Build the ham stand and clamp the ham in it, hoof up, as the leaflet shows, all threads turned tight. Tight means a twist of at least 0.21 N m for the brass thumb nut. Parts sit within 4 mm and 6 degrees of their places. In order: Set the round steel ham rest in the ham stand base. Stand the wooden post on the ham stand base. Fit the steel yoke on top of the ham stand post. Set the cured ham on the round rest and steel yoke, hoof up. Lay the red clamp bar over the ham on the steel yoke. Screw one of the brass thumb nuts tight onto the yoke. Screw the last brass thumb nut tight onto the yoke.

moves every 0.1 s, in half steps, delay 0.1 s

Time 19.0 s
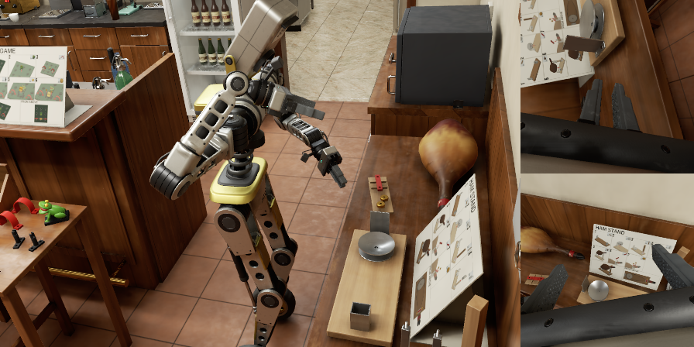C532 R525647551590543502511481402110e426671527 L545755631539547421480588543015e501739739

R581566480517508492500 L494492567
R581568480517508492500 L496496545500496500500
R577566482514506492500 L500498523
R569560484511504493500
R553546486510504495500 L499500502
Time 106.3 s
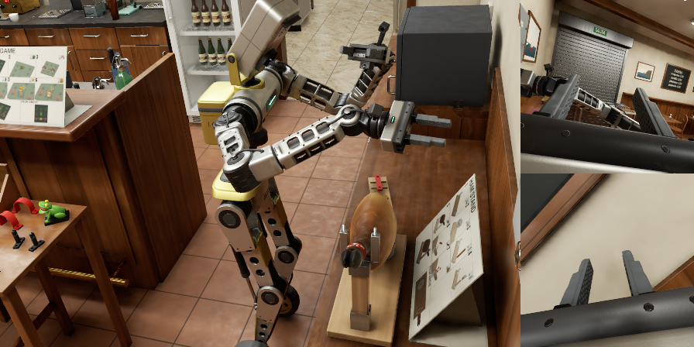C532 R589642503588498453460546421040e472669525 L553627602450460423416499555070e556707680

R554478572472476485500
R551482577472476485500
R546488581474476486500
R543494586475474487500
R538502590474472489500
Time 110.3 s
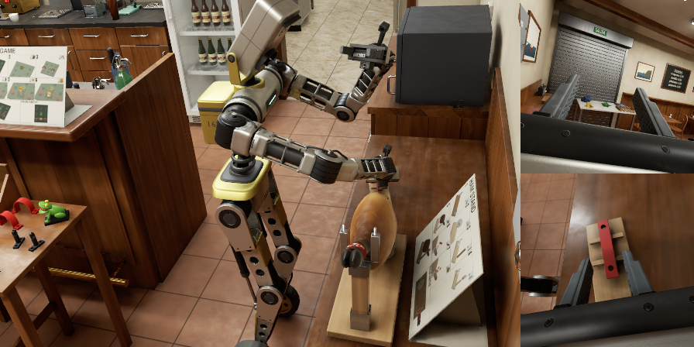C532 R581770653507569572600500491040e526701573 L553627602450460423416499555070e556707680

R501500498500500500500
hold
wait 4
R498500499
hold
hold
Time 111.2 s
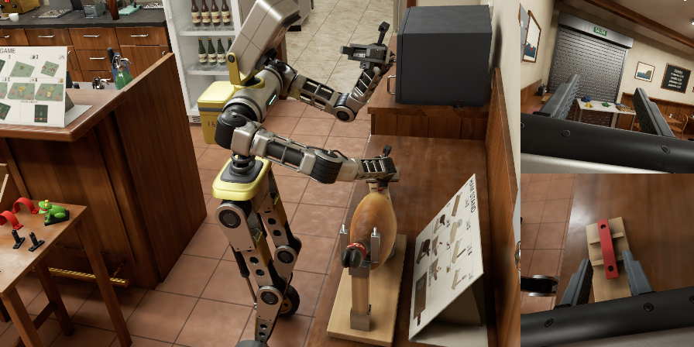C532 R581770653506569572600500491040e526701574 L553627602450460423416499555070e556707680

hold
R501506506
R503514514
R504524524
R504528531
R502526527
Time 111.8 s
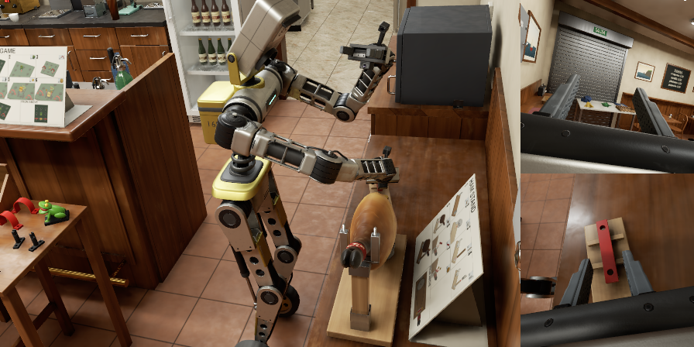C532 R582773656506569572600500491040e526704577 L553627602450460423416499555070e556707680

R503518518
R502510508
hold
hold
R500500500500500500460
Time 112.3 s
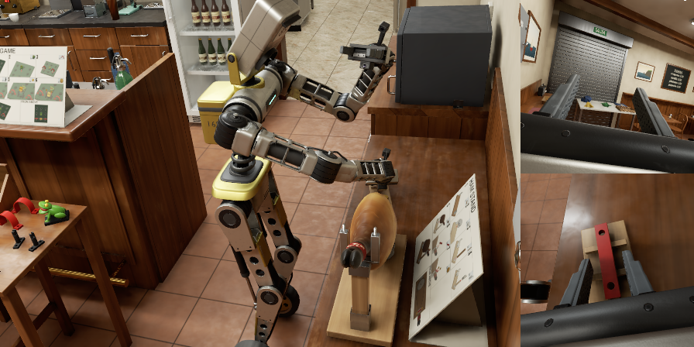C532 R582778660506569572600500491040e526707583 L553627602450460423416499555070e556707680

hold
hold
hold
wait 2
R500486500
R501470498
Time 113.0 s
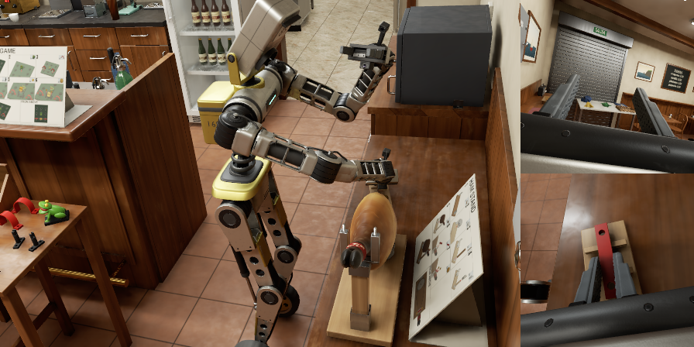C532 R582778660506569572600500491017e526707583 L553627602450460423416499555070e556707680

R500446493500506500500
R497428482500512500500e510434450
R492424453500518500500
R484430424501522503500
R480434412502522501500
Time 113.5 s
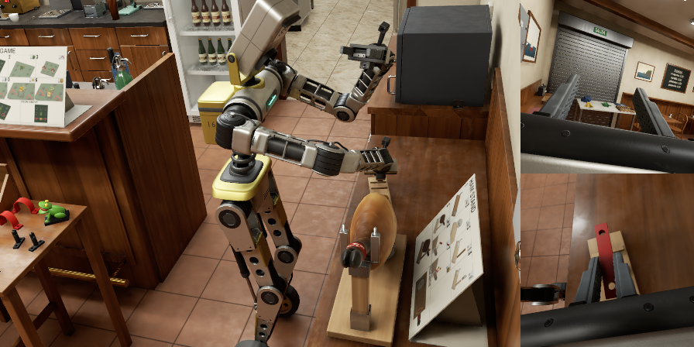C532 R581763655513570570598500483017e527693571 L553627602450460423416499555070e556707680

R480436412500522500500
R480436412500522500500
R481436410500522500500
R481436410502522501500
R481436410501522503500
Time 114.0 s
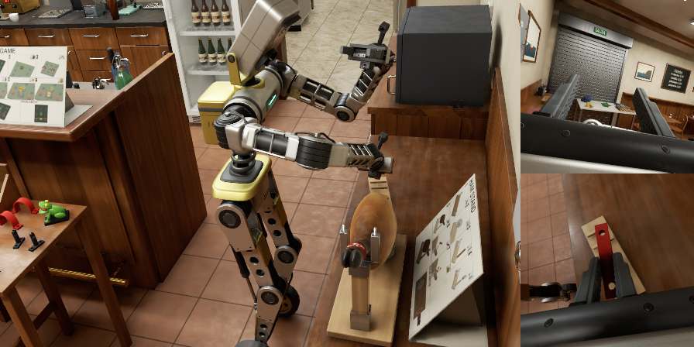C532 R577745630528569566592500461017e516673549 L553627602450460423416499555070e556707680

R481438410499524502500e432436455
R481438410500524500500e427438462
R481436410500522500500e418452461
R478436411500522500500e412476459
R478436411500522500500e405494459
